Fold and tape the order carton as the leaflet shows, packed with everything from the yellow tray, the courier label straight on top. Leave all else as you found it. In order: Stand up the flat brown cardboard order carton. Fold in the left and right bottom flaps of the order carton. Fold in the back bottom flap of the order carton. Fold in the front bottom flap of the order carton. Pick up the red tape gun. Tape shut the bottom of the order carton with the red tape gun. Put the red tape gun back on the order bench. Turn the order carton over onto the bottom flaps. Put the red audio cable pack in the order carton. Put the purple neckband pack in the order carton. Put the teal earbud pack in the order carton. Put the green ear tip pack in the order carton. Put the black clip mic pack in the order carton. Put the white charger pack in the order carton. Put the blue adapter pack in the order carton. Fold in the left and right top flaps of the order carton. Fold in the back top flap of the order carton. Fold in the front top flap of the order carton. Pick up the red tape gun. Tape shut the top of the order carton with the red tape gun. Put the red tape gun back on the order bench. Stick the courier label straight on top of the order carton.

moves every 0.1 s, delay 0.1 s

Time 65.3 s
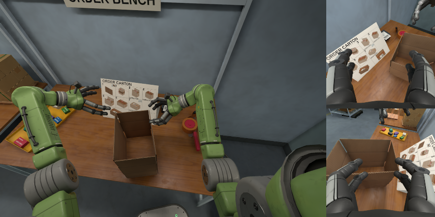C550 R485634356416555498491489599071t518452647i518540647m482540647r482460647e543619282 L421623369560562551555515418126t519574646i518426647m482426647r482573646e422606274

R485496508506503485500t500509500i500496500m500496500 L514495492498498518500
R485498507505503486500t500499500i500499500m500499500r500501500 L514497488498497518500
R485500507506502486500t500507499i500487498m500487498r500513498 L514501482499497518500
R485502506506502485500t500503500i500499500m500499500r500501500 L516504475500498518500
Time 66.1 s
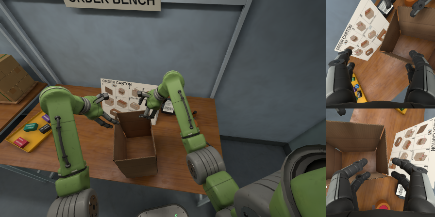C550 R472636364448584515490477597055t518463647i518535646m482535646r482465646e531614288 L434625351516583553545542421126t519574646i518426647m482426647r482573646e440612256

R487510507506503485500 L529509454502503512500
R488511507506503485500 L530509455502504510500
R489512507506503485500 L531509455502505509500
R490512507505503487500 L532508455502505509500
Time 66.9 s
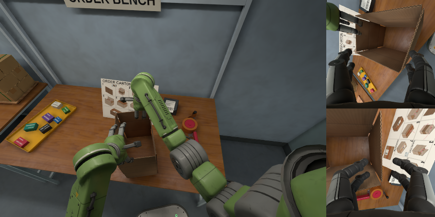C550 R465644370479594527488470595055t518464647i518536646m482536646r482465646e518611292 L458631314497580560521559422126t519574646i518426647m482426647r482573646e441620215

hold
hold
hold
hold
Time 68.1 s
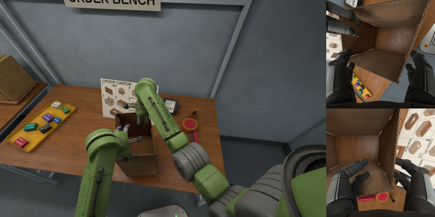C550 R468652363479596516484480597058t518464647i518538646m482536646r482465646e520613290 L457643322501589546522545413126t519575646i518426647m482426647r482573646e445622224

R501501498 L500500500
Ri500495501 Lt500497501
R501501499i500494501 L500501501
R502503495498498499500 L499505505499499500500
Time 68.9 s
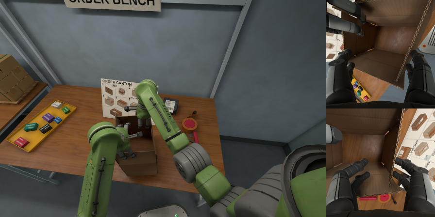C550 R469654359480597510479486597058t518464647i518538647m482536646r482465646e521613290 L456647327502590543522541412126t519576646i518426647m482426647r482574646e446622230

R502514486492505498500i500492499 L501517515497507500500t499495502
R501515488492504498500i500493500 L500520515496505500500
R502515490492501498500 L499522515495502500500r500500501
R502512493i500498501m500500501 L498518513495501499500
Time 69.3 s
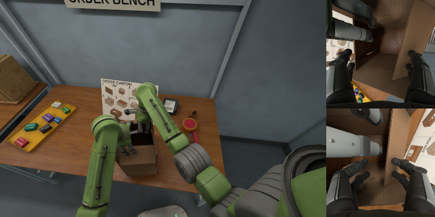C550 R469659354482598501483496598051t518464647i518532646m482536646r482465646e521612290 L456653334506593536516535408126t519571648i518426647m482426647r482574646e447623238

R501509495m500499501 L498511510495500499500t499500500
Ri500501501 L499507507495500500500t499500500
R501501499498500501500i500504500 L500505505496500500500
R500486507497500507500i500504500m500497501 L500503503498500499500t500499500r500495502
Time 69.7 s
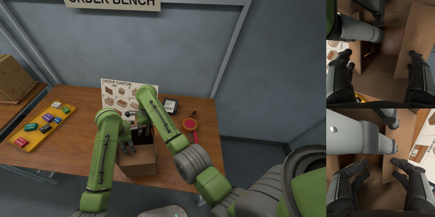C550 R470661353482598499482498598051t518464647i518531647m482538646r482465646e521613289 L456657337507596527516525405126t518574647i518426647m482426647r482578645e447621246

R500469515496500515500 Lr500494502
R503462517496500519500i500502500m500496500 Lr500493502
R507463515496500519500m500499500 Lr500494502
R513469509496500519500m500500499 L501502499499500500500m500503501r500494502
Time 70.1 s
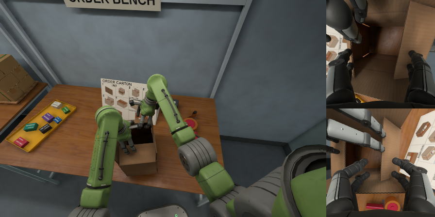C550 R470648358462592494483500598054t518464647i518535647m482535647r482465646e524608293 L456657337508596525516523404126t518573647i518426647m482423646r482576646e447620248

R517474504497500519500 L501503499497500500500m500504502r500494503
R521481500497500519500m500501500 L501505501494500499500t500501500m500505502r500494503
R522486496496500519500m500501500 L501508502492500498500r500494502
R522492492496500519500e520511490 L500509502491500498500m500505502
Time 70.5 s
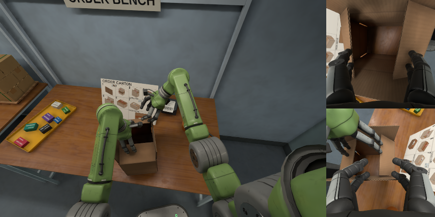C550 R477638360438578490483499598055t518464647i518535647m482535647r482464646e532607294 L456658338509598519516517403126t518573647i518426647m482424646r482573647e447619252

R521497489496500519500t500497500i500503500m500503500r500497501 L499509501491500498500m500504502
R520502487496500519500t500495500i500505500m500505500r500495500 L499510501490500498500
R518505485497500519500r500496500 L500510500491500498500r500501500
R515508483497499519500i500503500 L500507499495500496500r500502500
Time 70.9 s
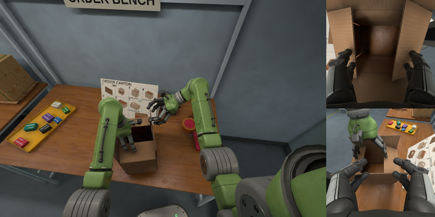C550 R485636355418556486483500599061t518461647i518538647m482538647r482461647e540612288 L455660339511599506517504401126t518574647i518426647m482429648r482570648e447615259

R512510483496499519500 L499504498498500495500r500503500
R509512483496500519500 L499504498500500496500m500498499r500503499
R506512484496500518500 Lm500497499
R504510485497499518500 Lm500496498r500502499
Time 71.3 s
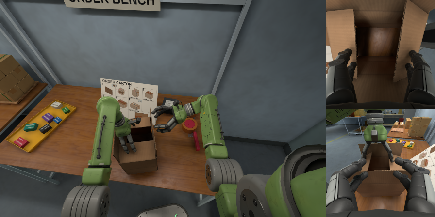C550 R490640348406530484484500599064t518460647i518540647m482540647r482460646e545617281 L455661339516599503517500401126t518573647i518426647m482430648r482573647e446614261

R503509487497499517500
R501506492498500511500 Lm500496498r500501500
L500503499m500496499
Lm500496499
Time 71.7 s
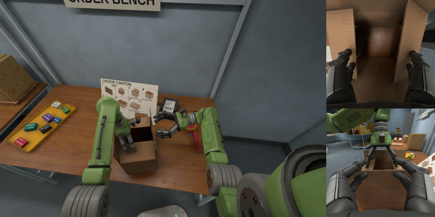C550 R491642344402510483483500599064t518460647i518540647m482540647r482460646e546622279 L455661339516599503517500401126t518573647i518426647m482427647r482576646e446614261

Lr500498501
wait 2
Lr500497502
R499500500
Lm500499500r500496502
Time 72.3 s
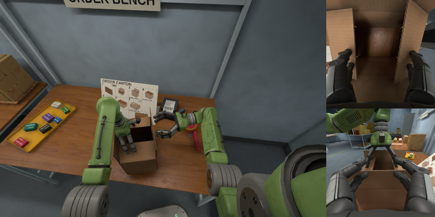C550 R491642344402511483483500599064t518460647i518540647m482540647r482460646e546622279 L455661339516599503517500401126t518574647i518426647m482425646r482576646e446614261

R499500499 Lm500500499
Lm500501500
Lr500496501
L500507499
L500515499m500501501r500495501
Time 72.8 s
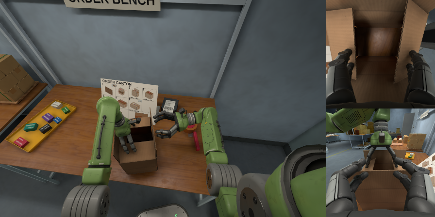C550 R490642344402511483483500599064t518460647i518540647m482540647r482460646e546622279 L455661339516599503517500401126t518574647i518426647m482425646r482575646e446614261

L500517498m500501501
L500513498
Lr500500501
Lm500498499r500502500
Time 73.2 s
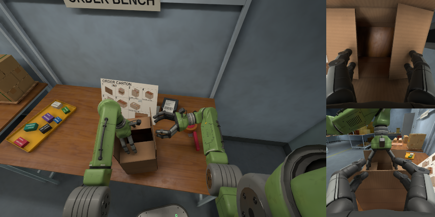C550 R490642344402511483483500599064t518460647i518540647m482540647r482460646e546622279 L455665339516599503517500401126t518574647i518426647m482428648r482570647e446616261

Lm500497499r500502500
Lm500496498r500503499
L500509497r500504499
L500516498m500495499
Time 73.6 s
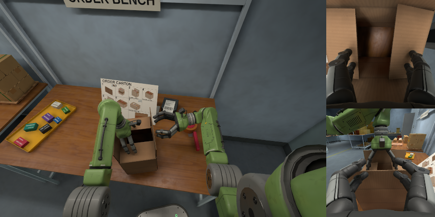C550 R490642344402511483483500599064t518460647i518540647m482540647r482460646e546622279 L455665339516599503517500401126t518573647i518426647m482428647r482570648e446616261

L500517498m500495499r500505499
L500512498r500504498
Lr500504498
L500504497r500504498
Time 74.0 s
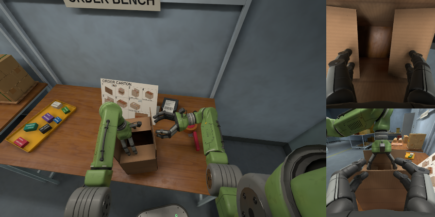C550 R490642344402511483483500599064t518460647i518540647m482540647r482460646e546622278 L455669339516599503517500401126t518573647i518426647m482425647r482573647e446618261

hold
R496499499 Lr500504498
R490499498500499500500 Lr500505498
R485499497500499499500 Lm500498498
R484499497501500496500
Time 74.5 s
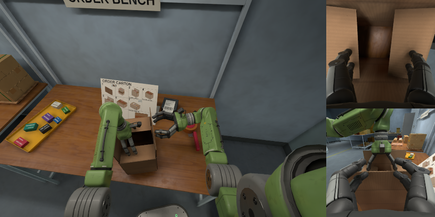C550 R488642343402511483482500598064t518460647i518540647m482540647r482460646e545622279 L455669339516599503517500401126t518574647i518426647m482425647r482573646e446618260

R483500496501500494500 Lm500499499
R482500495501500493500m500501500
R482502495501500493500 Lr500502500
R482504496502500493500 Lr500500501
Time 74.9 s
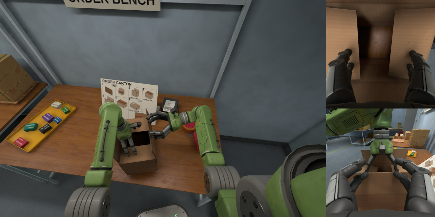C550 R482643342403519482482500598064t518460647i518540647m482540646r482460646e543621277 L455669339516599503517500401126t518574647i518426647m482424645r482577645e446618260

R482505496502500493500r500499501 Lm500502501r500498501
R482507496501500493500m500501501 Lr500497501
R483508496501500493500 Lm500503501r500496501
R484509496501501494500m500501500 Lm500504502r500495502
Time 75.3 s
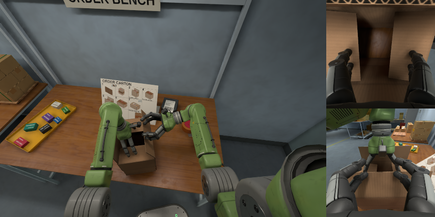C550 R475645341406529483482500598064t518460647i518540647m482540646r482460646e541621276 L455669339516599503517500401126t518574647i518426647m482423645r482579645e446618261

R488513496501501495500t500505500i500495500m500496500r500505500 Lr500494502
R496519498501500496500t500508499i500489499m500489499r500511499 Lm500505502r500493503
R502523499t500519496i500473494m500473494r500527494 Lm500505502r500492503
R505524500t500527492i500462487m500461487r500539487 Lm500506502r500491503
